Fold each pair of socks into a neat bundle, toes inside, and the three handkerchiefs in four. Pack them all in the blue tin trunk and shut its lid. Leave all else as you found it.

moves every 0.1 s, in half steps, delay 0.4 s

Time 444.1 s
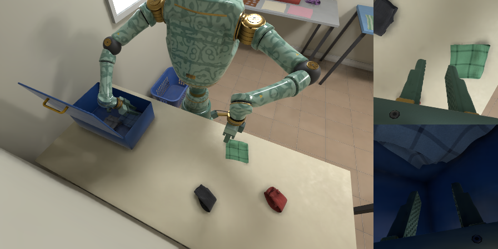C557 R422721420556578526459500591042e402635462 L548669342497600492542509590027e614606377

hold
hold
hold
R504504502502498499500e506512501
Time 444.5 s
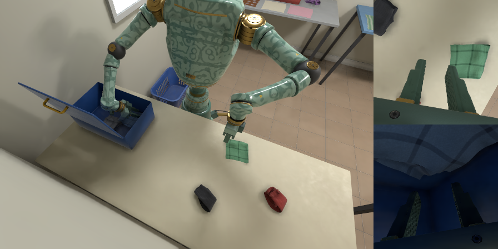C557 R423728421559577524462500593042e406639461 L548669342497600492542509590027e614606377

R508510504503498498500e515520496
R509516505505496496500e526524488
R508516507506496495500e537524476
R509518505508494494500e548528467
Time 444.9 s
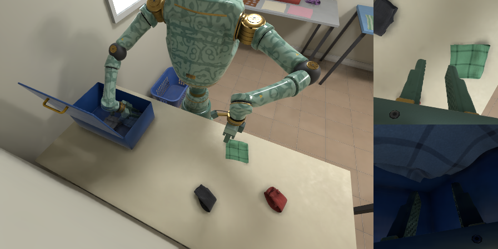C557 R423728421560576524462500593042e406639461 L548669342497600492542509590027e614606377

R508516504508494494500e559526462
R504516502e560522460
R502514503e557514463
R504510505e539508475
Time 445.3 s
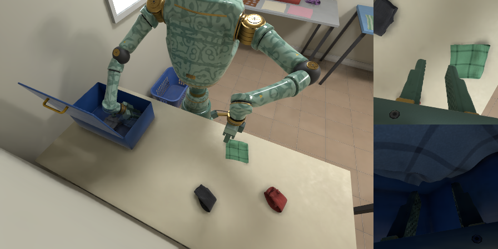C557 R425732422562573529460498592042e414646456 L548669342497600492542509590027e614606377

hold
hold
hold
R500498500e478500514 L500502500
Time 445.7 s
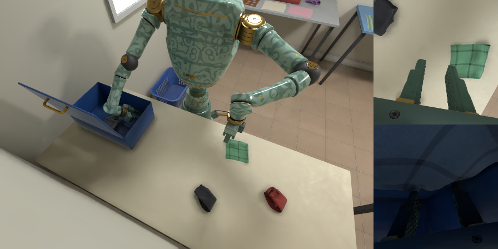C557 R426735422563571532458496591042e423649450 L548669342497600492542509590027e614606377

Re455500530 L501508502e500518500
R498498501500500500500e444502536 L500516503e501532502
Re443506534 L498522501e502540499
Re446510532 L500528500e502542499
